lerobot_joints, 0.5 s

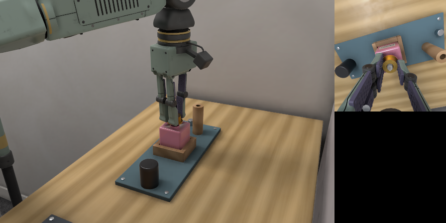R joints 11 114 -86 84 -66 96 77, 678 306 106, 0 0 -100, 4 100 0, 25. Torso joints 578. Camera 1062 -166 388, -59 69 -42, 76 65 -2
{"j1.pos": 11.2, "j2.pos": 114.4, "j3.pos": -85.7, "j4.pos": 83.8, "j5.pos": -66.3, "j6.pos": 96.5, "j7.pos": 77.2, "grip.pos": 21, "t1.pos": 577.6}

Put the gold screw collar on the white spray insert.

{"j1.pos": 11.1, "j2.pos": 114.8, "j3.pos": -86.4, "j4.pos": 83.7, "j5.pos": -65.7, "j6.pos": 96.1, "j7.pos": 141.5, "grip.pos": 13, "t1.pos": 577.8}
